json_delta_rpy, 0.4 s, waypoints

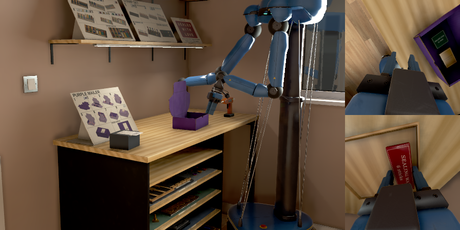R 506 -517 27, 0 0 -100, 99 -15 0, 55. L 432 78 120, 33 7 -94, 21 -98 0, 36. Base. Camera 971 2402 493, -13 -98 -16, -99 13 1

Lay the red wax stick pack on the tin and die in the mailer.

{"right": {"position": {"x": -0.4, "y": -0.2, "z": -8.8}, "grip": 0.52}, "left": {"position": {"x": 0.1, "y": -0.2, "z": -0.2}}}
